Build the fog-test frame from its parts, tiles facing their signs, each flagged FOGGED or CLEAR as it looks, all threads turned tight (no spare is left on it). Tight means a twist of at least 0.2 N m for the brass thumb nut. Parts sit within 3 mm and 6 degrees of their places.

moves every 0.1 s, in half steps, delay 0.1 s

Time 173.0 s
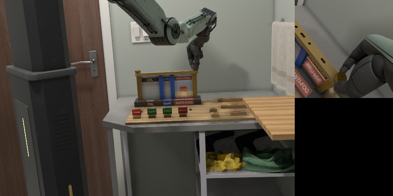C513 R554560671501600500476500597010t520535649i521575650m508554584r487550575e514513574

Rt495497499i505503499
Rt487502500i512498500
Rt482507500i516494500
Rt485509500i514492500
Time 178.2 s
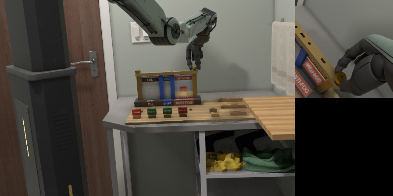C513 R554560671501600500476500597003t507540649i533570650m508554584r487550575e514512574

Rt514512496i493489495
Rt513514496i495488496
hold
Rt505500499i498502500
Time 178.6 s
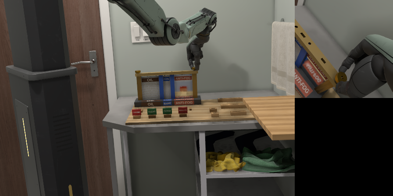C513 R553561671501600500476500597010t517535649i523574650m508554584r487550575e514513574

Rt503496500i499504500
Rt501495500i499505500
Rt495497500i503503500
Rt487501500i510499500
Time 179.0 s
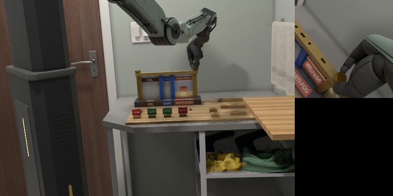C513 R554560671501600500476500597015t522532649i521578650m508554584r487550575e514513574

Rt483506500i516494500
Rt484509500i515491500
Rt493510499i508491499
Rt503512499i499489498
